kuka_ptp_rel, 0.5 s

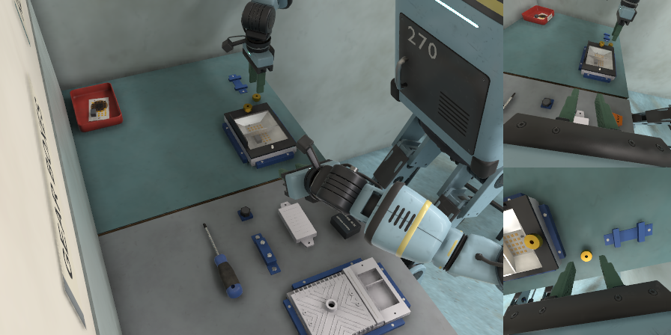R joints 56 84 -74 121 67 -63 -136, 302 -422 61, 0 0 -100, -4 -100 0, 44. L joints 62 34 -69 104 -93 45 -43, 413 -13 133, -1 -82 -57, -100 2 -1, 30. Torso joints 478. Base. Camera 801 574 873, -31 -62 -72, -91 42 2

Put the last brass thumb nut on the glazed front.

R: PTP_REL {A1 -0.94, A2 -1.28, A3 -0.76, A4 -1.21, A5 -1.52, A6 1.05, A7 -5.33}
